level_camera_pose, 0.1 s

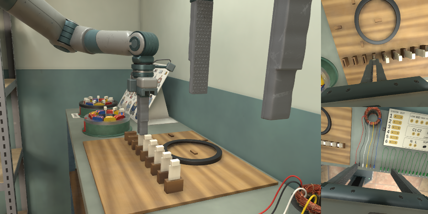R 79 45 293, 0 100 0, 37 0 -93, 128. L -49 243 777, 0 100 -1, 36 -1 -93, 11. Base. Camera 331, 1 21 98, 100 -3 0
R520511323500600500537500407128 L488561444500600499536499407011 B500500500

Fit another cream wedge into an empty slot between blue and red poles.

L488556444500600499536499407000
